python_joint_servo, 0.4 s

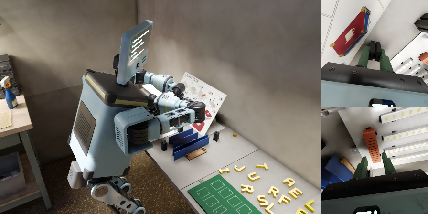R joints 111 5 -100 120 71 -89 117, 335 36 923, 26 -1 -97, 0 100 0, 38. L joints 107 24 -94 87 -95 84 -4, 531 102 906, 0 0 -100, -92 -38 0, 26. Torso joints 444. Base. Camera -341 -1061 1842, 46 73 -51, 85 -53 1
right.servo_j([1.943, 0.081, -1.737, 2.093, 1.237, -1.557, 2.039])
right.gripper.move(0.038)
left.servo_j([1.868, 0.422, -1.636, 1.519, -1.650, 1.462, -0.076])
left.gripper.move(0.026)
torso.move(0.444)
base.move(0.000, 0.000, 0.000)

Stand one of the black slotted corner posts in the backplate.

left.servo_j([1.922, 0.518, -1.606, 1.631, -1.603, 1.524, -0.124])
left.gripper.move(0.000)
